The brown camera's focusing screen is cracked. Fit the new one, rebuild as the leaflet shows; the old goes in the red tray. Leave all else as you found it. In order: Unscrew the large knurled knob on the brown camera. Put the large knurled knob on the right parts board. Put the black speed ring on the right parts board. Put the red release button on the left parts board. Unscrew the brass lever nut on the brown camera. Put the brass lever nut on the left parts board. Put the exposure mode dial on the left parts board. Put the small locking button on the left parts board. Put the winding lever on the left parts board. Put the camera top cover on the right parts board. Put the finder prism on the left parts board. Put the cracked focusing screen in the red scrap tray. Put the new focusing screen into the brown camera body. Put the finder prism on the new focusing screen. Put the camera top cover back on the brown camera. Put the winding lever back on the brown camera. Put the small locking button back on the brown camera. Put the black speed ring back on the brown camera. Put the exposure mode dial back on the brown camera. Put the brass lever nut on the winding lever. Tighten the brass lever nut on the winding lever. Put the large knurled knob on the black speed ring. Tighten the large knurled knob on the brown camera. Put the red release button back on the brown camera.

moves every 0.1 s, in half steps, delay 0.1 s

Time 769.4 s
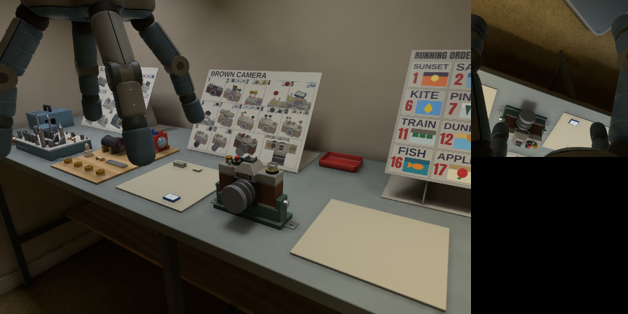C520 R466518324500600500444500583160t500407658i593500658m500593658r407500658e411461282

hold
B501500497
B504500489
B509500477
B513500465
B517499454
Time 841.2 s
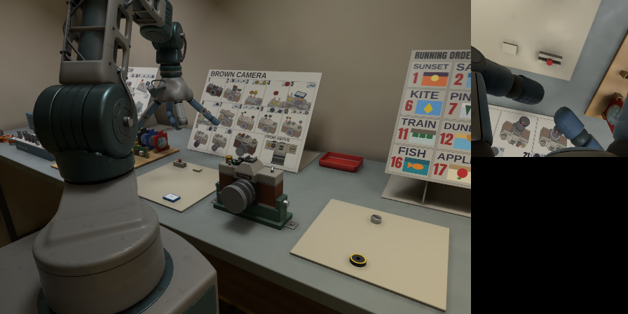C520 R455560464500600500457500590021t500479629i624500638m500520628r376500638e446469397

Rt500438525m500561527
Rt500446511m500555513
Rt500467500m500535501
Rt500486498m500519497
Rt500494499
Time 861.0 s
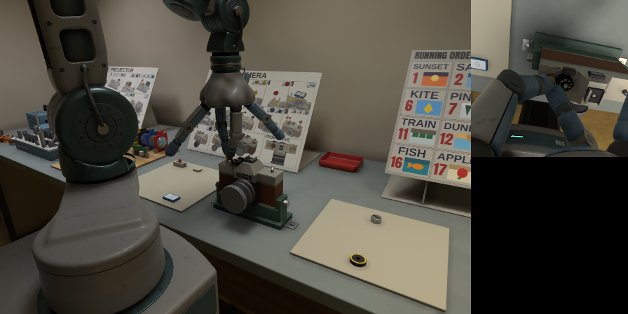C520 R493552402500600500537500407000t500493657i621500640m500507657r379500640e439460363

R500502500500404500500i493500505r507500505
R500502500500380500500i493500505r507500505e497500502
R500502500500376500500i493500505r507500505
R500502500500376500500i493500505r507500505
R500502500500376500500i493500504r507500505
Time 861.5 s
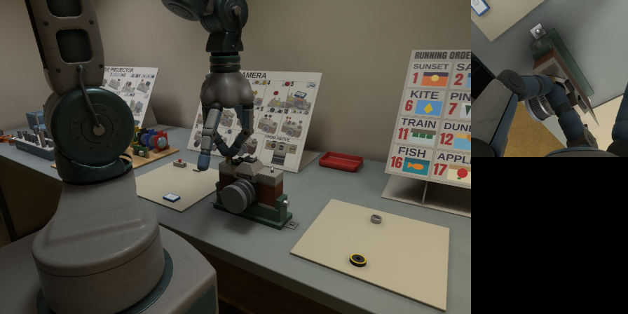C520 R493552402501600500596499471000t500493657i611500648m500507658r389500648e439461363

R500502500500376500500i493500504r507500504
R500502500498376501500i493500504r508500504
R500502500498376501500
R500502500500376500500i495500503r506500503
R500502500500376500500i495500503
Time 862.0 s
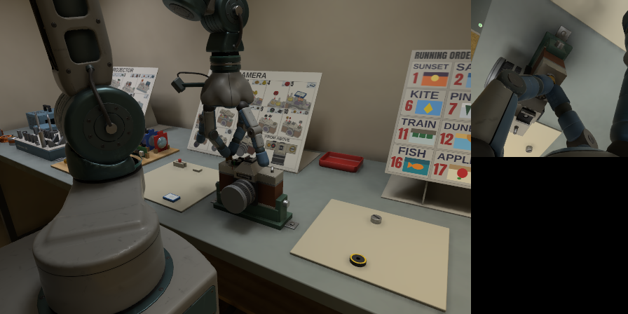C520 R493552402500600500568500573000t500493657i602500653m500507658r399500654e439461362

R502502499498376501500
R502502499498376501500e504500502
R500502500500376500500
R500502500499376498500
R501502502499376498500
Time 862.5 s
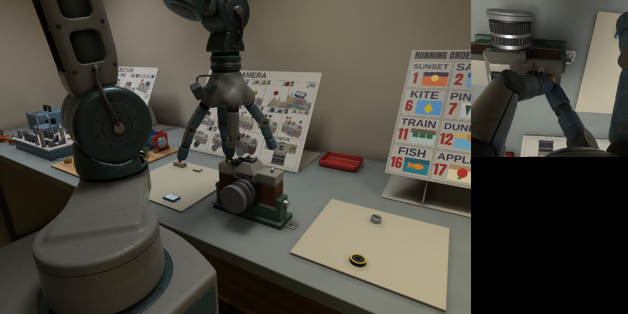C520 R493552402500600500463499593000t500493657i597500656m500507658r402500656e440461362

R501502502500378500500
R503502500500378500500
R501502502500376500500e503502495
R501502502502376499500
R501502502502378499500
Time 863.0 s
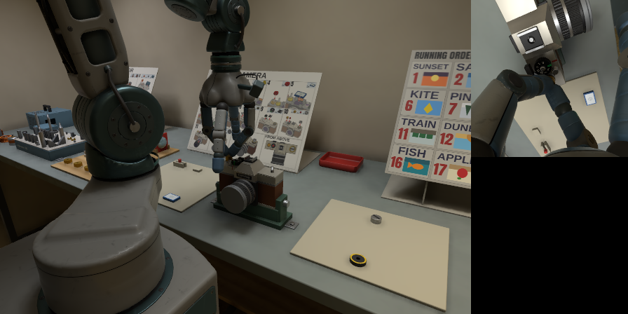C520 R493552402499600500402499518000t500493657i597500656m500507658r402500656e441462359

R501502502500386500500
R501502502500426500500
hold
R500502500502496499500
hold
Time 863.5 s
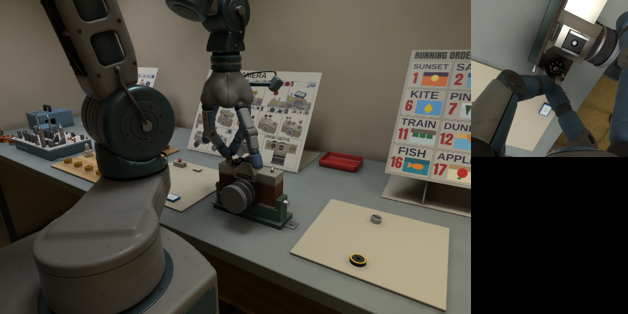C520 R493552402499600500417499444000t500493657i597500656m500507658r403500656e443463357

hold
R501502502t500521486i503500499m500469476r498500499
Rt500511493i513500493m500483488r488500493
Rt500498498i520500487m500501497r480500488
Rt500493500i518500488m500508500r481500488
Rt500493501i514500490m500508501r486500490
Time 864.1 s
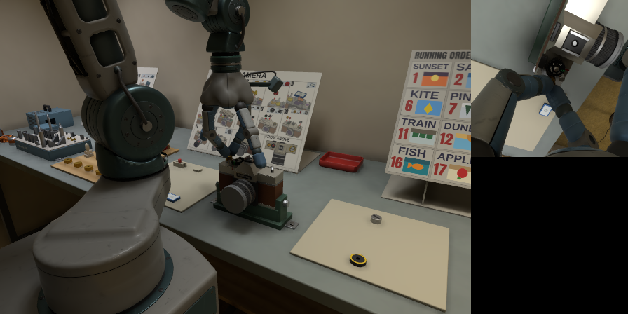C520 R493552402500600500417500445000t500492656i611500648m500508656r389500648e443463357

Ri510500492r490500492
Rm500502501
hold
R500498500500524500500
R500496500500570500500
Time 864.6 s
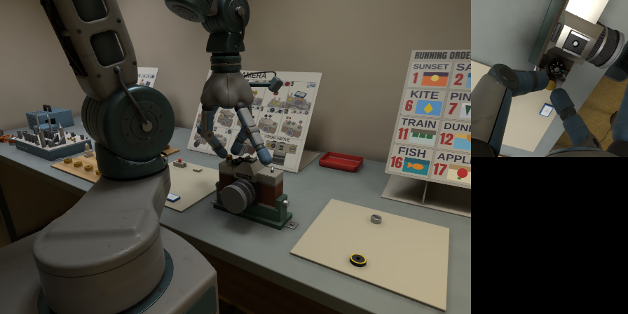C520 R494552402500600500416500446010t500486657i623500639m500514658r376500638e443463357

R500496500500602500500
R500496500500614500500e488494514
R500498500500616500500
R500500500500616500500
R500500500500614500500
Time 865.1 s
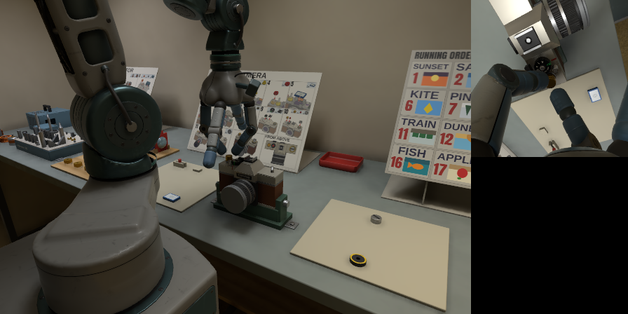C520 R493551402500600500407500536010t500486657i624500638m500514658r376500638e441462360

R500500500500614500500
R500500500500614500500
R500500500501616502500
R500500500501616502500
R500500500500614500500
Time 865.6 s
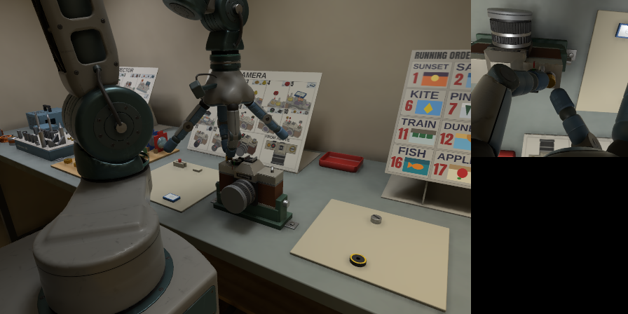C520 R493551402500600500474500597010t500486657i624500638m500514658r376500638e440461361

R500500500500614500500
R502500499500616500500
R502500499501616502500
R500500500501614502500
R500500500500614500500
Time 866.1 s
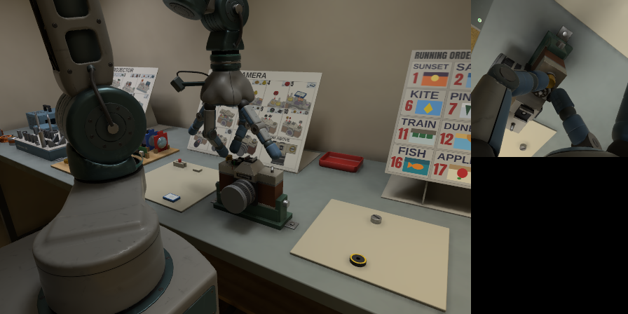C520 R494551402500600500578500562010t500486657i624500638m500514658r376500638e439461362

R500500500500614500500
R500498500500614500500
R500498500500616500500
R500500500500616500500
R500500500502614499500
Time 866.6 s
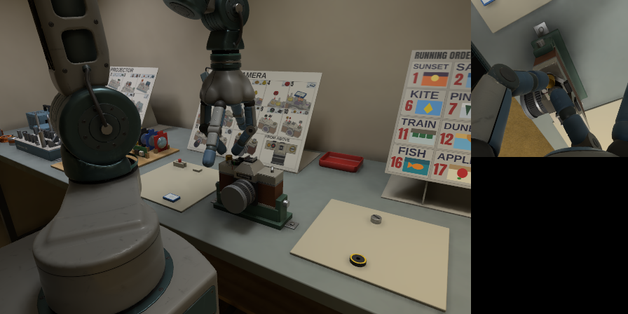C520 R494551402500600499596500473010t500486657i624500638m500514658r376500638e439461363

R500500500502614499500
R500500500500614500500
R502500499500616500500
R502502499500616500500
R500504500502614499500
